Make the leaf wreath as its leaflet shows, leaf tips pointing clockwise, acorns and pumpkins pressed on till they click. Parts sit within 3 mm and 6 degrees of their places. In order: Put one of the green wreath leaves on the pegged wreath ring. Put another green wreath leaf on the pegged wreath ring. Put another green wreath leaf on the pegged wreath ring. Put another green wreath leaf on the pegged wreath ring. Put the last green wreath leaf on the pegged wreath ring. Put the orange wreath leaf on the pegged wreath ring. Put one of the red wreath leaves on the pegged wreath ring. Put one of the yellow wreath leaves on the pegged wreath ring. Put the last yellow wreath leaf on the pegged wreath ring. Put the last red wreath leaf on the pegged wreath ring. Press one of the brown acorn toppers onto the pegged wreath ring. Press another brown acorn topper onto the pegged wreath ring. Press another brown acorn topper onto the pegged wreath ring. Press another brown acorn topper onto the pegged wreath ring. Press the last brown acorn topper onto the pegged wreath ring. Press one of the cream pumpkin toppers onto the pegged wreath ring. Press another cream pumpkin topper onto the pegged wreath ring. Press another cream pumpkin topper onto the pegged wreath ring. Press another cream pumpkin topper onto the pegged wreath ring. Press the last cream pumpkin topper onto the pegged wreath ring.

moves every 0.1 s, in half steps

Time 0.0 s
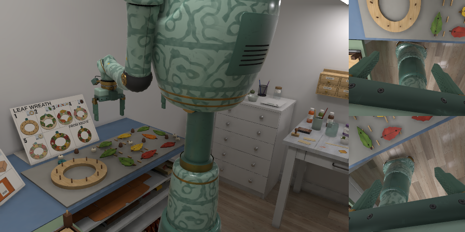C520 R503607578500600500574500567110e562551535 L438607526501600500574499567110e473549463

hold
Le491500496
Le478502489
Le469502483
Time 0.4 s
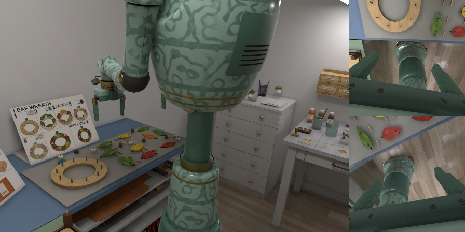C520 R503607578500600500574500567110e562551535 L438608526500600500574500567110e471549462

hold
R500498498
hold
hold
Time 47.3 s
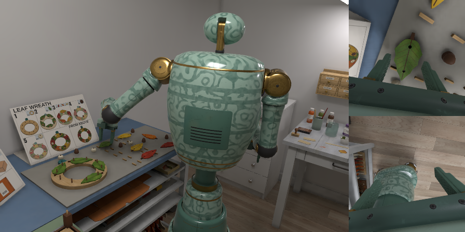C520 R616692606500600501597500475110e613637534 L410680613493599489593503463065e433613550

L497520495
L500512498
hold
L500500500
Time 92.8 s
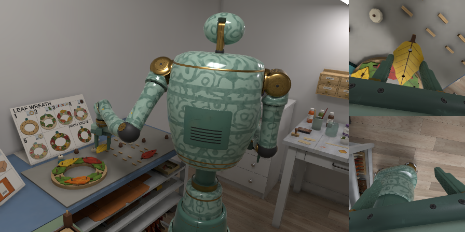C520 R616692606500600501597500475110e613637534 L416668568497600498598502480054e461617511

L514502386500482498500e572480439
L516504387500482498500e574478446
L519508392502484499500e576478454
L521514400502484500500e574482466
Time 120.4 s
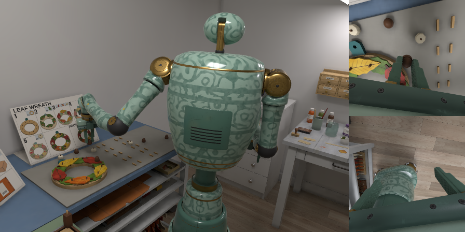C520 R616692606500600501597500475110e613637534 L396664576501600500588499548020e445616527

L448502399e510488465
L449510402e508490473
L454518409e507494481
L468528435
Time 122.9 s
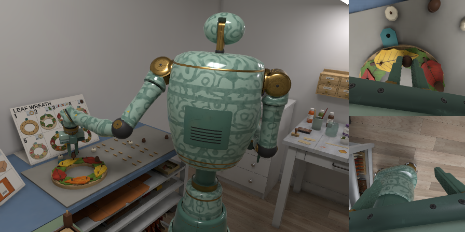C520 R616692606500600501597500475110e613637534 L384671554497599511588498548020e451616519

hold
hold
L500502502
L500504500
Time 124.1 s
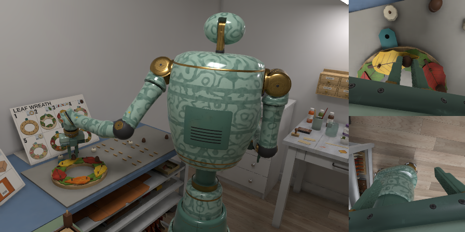C520 R616692606500600501597500475110e613637534 L384674554497599511588498548020e452617520

L502506500478500491500
L500514500479500491500
L500522500
L500524500
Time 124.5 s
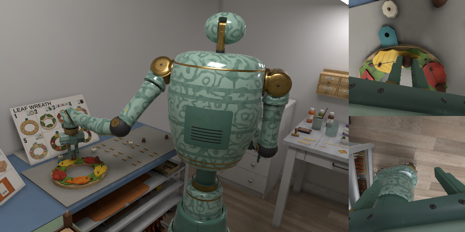C520 R617692606500600501597500475110e613637534 L384675554501600500588499548020e448616523

hold
L500508502
L500496502
L500494502
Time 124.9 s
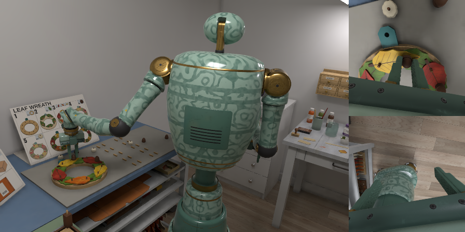C520 R616692606500600501597500475110e613637534 L384675554502600500588499548020e448616523

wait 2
L500496500
hold
L500498500
L500500500
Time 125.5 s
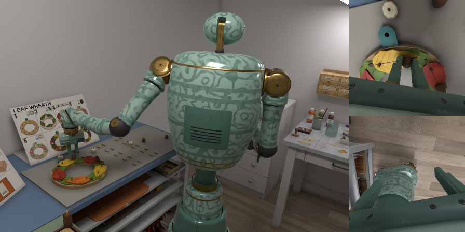C520 R616692606500600501597500475110e613637534 L384674554501600500588499548020e448616523

hold
L500500500500500500511
hold
hold
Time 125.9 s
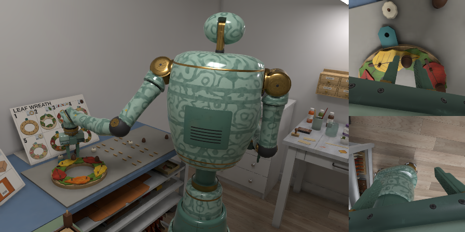C520 R616692606500600501597500475110e613637534 L384674554501600500588499548031e448616523

hold
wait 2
L504478501
L511456507
L532450528
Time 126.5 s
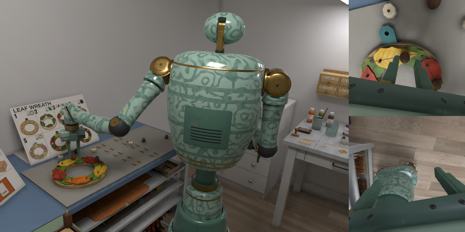C520 R616692606500600501597500475110e613637534 L385669555501600500588499548031e448615521

L556460552500500500500e514506491
L570476570e517514498
L577488576e516516504
L579496576e512514509
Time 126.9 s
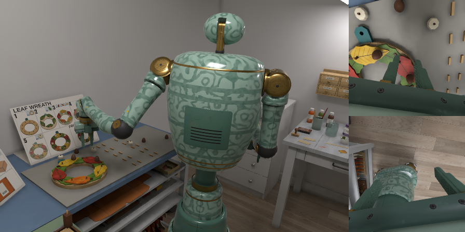C520 R616692606500600501597500475110e613637534 L400664570500600500588500548031e451617520

L581500576e509512514
L581502576e506512518
L581500576e501514523
L579500576e498514528
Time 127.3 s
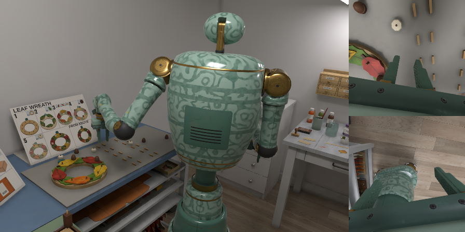C520 R616692606500600501597500475110e613637534 L416664585500600500588500548031e452620524

L579500576e494514534
L578500578e490512541
L581500576e489514547
L579498576e490514553
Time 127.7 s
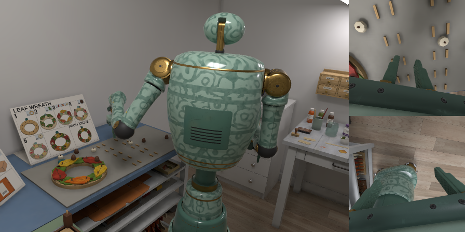C520 R616692606500600501597500475110e613637534 L433664601501600499588500548031e451623532

L579498576e493514558
L579498576e493512564
L579500576e496512569
L579504576e505514575
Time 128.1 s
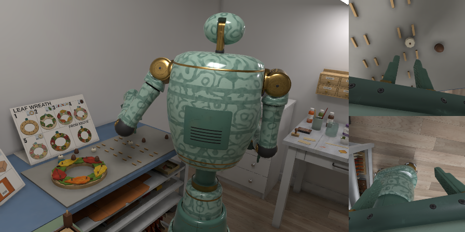C520 R616692606500600501597500475110e613637534 L449664617501600499588500548031e449625545

L575510573e517516576
L570526568e534522567
L560542559e545524554
L540548538
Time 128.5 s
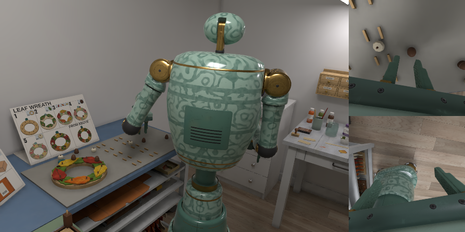C520 R616692606500600501597500475110e613637534 L463671630501600499588500548031e455629559

L519542517
L505526505
L502510500
hold
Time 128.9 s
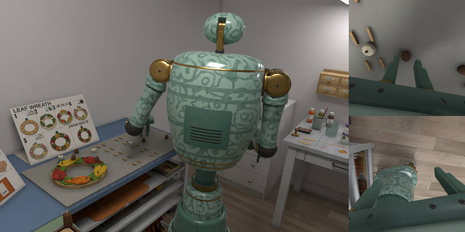C520 R616692606500600501597500475110e613637534 L464676632501600499588499548031e458631561

hold
L496512499
L494526499
L498528500
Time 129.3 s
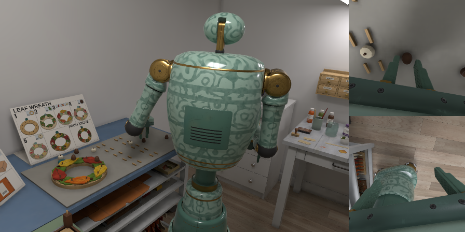C520 R616692606500600501597500475110e613637534 L463679631501600499588499548031e458631560

L500520500
L500512500
hold
hold
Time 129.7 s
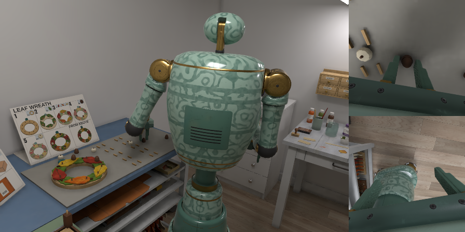C520 R616692606500600501597500475110e613637534 L463681631501600500588499548031e459631560

hold
L500500498500498500492
hold
L500500500500500500492
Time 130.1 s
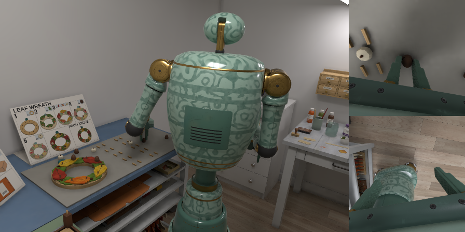C520 R616692606500600501597500475110e613637534 L463681631501600500588499548021e459631559

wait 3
L500500500500500500492
hold
hold
L500480500500500500490
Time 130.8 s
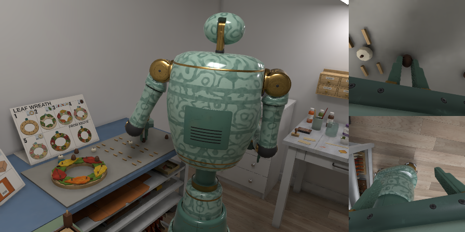C520 R616692606500600501597500475110e613637534 L464681631501600499588499548020e459631560

L497456497
L480432487
L461424474
L440438457e458478468
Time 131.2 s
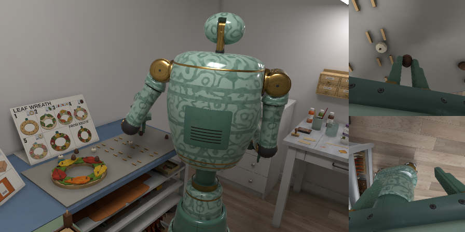C520 R616692606500600501597500475110e613637534 L458667628501600500588499548020e454629558

L423458441e463478448
L416478431e472480434
L417490425e485484431
L420498420e498488428
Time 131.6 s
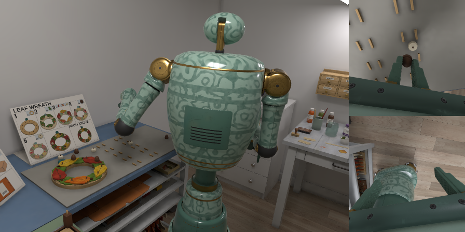C520 R616692606500600501597500475110e613637534 L441663614502600500588499548020e449625546

L425500415e507488428
L431500410e513488427
L436500405e521488429
L443502400e527488430
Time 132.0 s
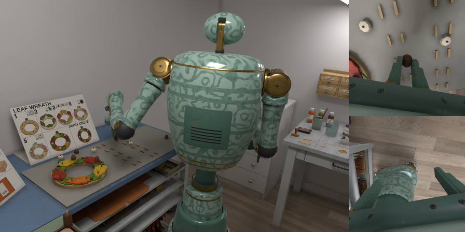C520 R616692606500600501597500475110e613637534 L427663595502600500588498548020e451623531

L452502398e532486432
L461500394e538486433
L468500392e544486436
L476500392e547486439
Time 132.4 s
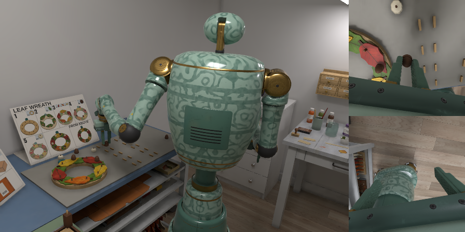C520 R616692606500600501597500475110e613637534 L419663573501600500588499548020e459620517

L483500389e553484442
L491500389e558482446
L497500388e561482451
L506502388e566482456
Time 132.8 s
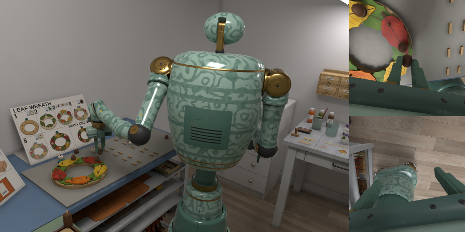C520 R616692606500600501597500475110e613637534 L418663550501600500588499548020e471616506

L511506390e568484463
L517512393e568486471
L519520402e560482471
L516530432e538478476
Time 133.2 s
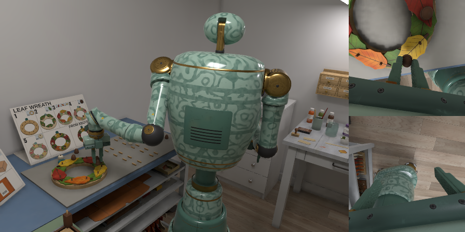C520 R616692606500600501597500475110e613637534 L421666529501600500587499548020e485613499

L509534463e518482484
L504522484e506490491
hold
hold
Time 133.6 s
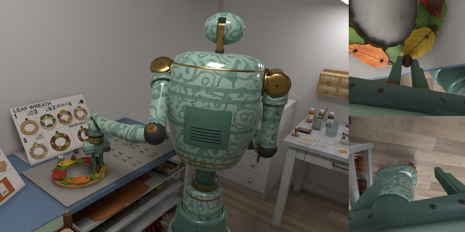C520 R616692606500600501597500475110e613637534 L422670526501600500588499548020e487610496

hold
L500502500
L498506501
L500508502
L500510500500500502500e499496496
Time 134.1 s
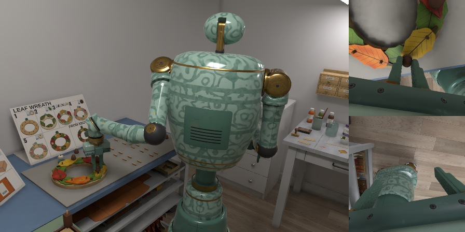C520 R616692606500600501597500475110e613637534 L422671526501600500587499548020e487611497

L500512500
L500514500
L500510500
hold
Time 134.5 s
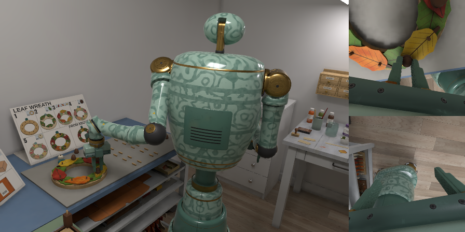C520 R616692606500600501597500475110e613637534 L422674526500600500588500548020e487611497

hold
L500512500
L500522500e496500501
L500524500
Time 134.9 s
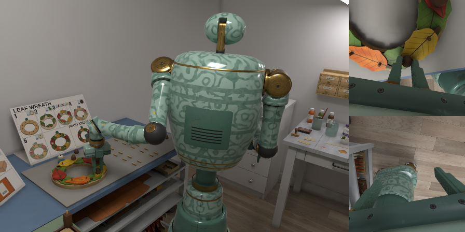C520 R617692606500600501597500475110e613637534 L422674526500600499588500548020e487610496

hold
L500506500
L500494500
L500492500
